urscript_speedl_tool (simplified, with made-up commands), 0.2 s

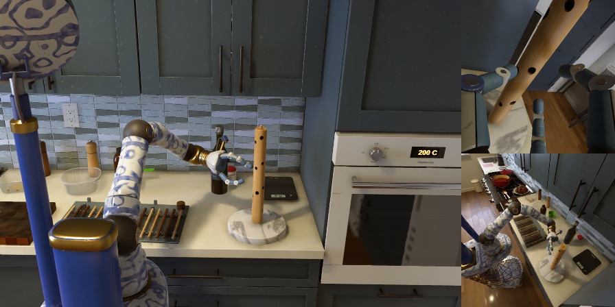R 59 664 1445, 86 5 -50, -50 -4 -87, 66, tips 0 -41 146, 35 21 147, -35 21 147. Base. Camera 906, 1 38 92, 100 -1 0

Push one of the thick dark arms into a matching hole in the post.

speedl(in_tool([-0.081, 0.068, -0.124, -0.26, -0.83, 0.24]), a=5)
rq_move(160)
set_thumb([0.000, 0.039, 0.000])
set_index([-0.034, -0.026, 0.000])
set_middle([0.037, -0.025, 0.000])
set_base([0.000, 0.000, 0.00])
